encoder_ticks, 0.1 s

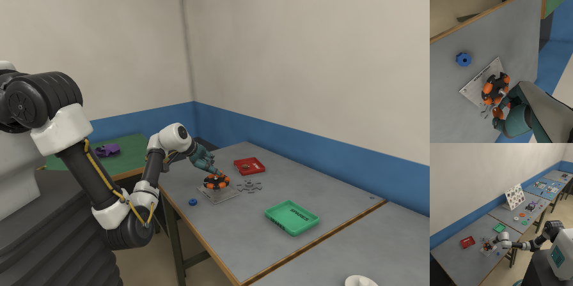R joints 1 14 117 -10 -84 -53, 417 -397 107, 10 -79 -60, 78 44 -44, 7, tips 15 31 124, 15 63 126, 6 44 65, -10 42 58, -22 41 53. Torso joints 433. Base. Camera -394 -622 526, 91 25 -34, 23 -97 -9
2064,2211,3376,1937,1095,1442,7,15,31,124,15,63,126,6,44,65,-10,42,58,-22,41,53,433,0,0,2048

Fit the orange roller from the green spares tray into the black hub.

2096,2222,3388,2061,1018,1259,0,16,41,122,17,53,123,6,44,65,-10,43,58,-22,41,52,433,0,0,2048
